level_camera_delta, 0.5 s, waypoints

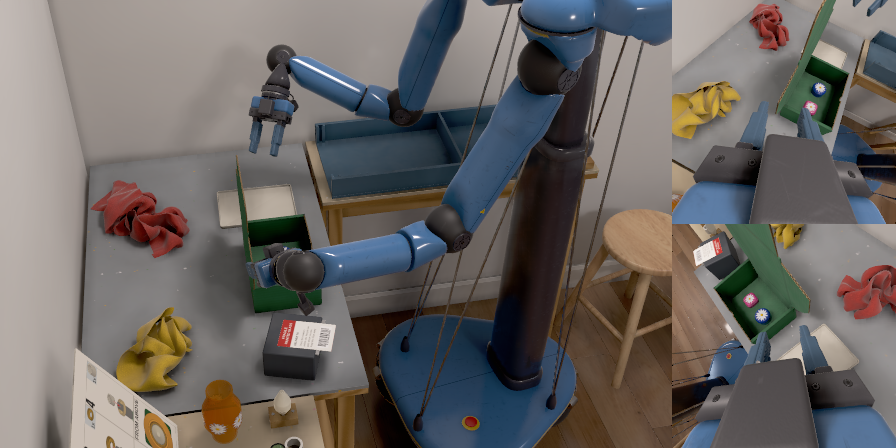R -177 1223 1747, -19 71 -68, -94 6 33, 44. L -153 1220 1331, -41 57 71, 86 -1 50, 44. Base. Camera 1446, 0 64 77, 100 0 0

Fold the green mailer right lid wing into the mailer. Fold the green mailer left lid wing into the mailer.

R450498490482480511500 L500500500500500500500 B500500500
